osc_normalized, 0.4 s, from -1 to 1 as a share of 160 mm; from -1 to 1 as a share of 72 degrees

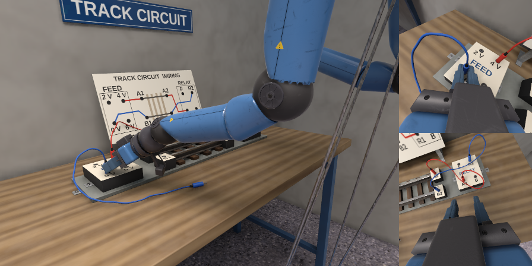R 449 -269 210, 64 -8 -76, -13 -99 0, 38. L 579 354 72, 74 42 -52, 49 -87 0, 12. Base. Camera -101 608 342, 72 -65 -26, -68 -74 -4

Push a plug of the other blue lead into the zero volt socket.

[0.000, 0.000, 0.000, 0.000, 0.000, 0.000, 0.18, 0.003, 0.000, 0.111, -0.003, 0.002, 0.002, 0.19, 0.000, 0.000, 0.000]
